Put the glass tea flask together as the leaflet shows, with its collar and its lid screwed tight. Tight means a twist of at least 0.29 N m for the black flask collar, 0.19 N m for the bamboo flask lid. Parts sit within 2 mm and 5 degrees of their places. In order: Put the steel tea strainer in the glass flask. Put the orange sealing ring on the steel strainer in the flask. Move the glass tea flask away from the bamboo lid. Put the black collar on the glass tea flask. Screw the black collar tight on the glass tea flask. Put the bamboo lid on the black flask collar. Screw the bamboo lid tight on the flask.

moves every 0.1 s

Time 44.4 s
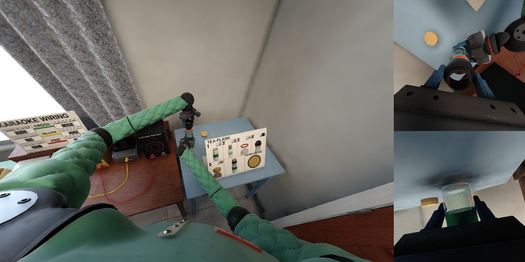C549 R486719420515547587401500517063e551682269 L486678417500600500426500432064e384627343

L500512498
L500513498
L500512499
L500510499
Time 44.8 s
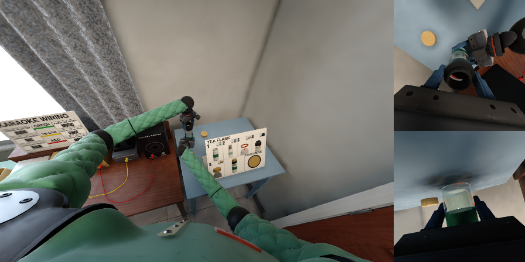C549 R486719420515547587401500517063e551682269 L486684417500600500426500432064e385629341

L501508499
L501507498
L501506499
L501504499501502501500e504499503
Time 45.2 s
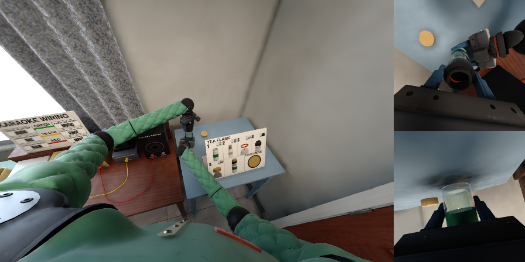C549 R486719420515547587401500517063e551682269 L486688417500600500426500432064e385631340

L501502499501515501500e502494506
L500500499500530500500
L500500499500543500500
L500500499500551501500
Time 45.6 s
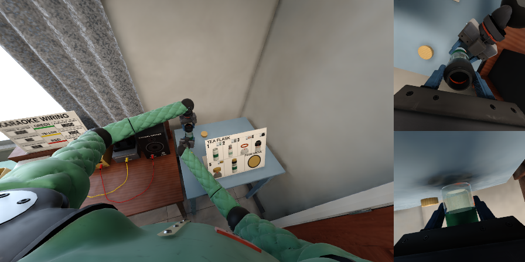C549 R486719420515547587401500517063e551682269 L486688417500600501403500475064e384627343

L501500499500556501500e499482512
L500500499500558501500
L500500499500557501500
L500500499500556501500
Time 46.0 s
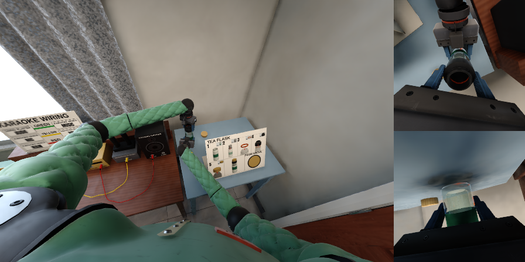C549 R486719420515547587401500517063e551682269 L486688417500600500417500556064e382619347

L500500499500556501500e502484511
L500500499500557501500
L500500499500556501500
L500500499500557501500
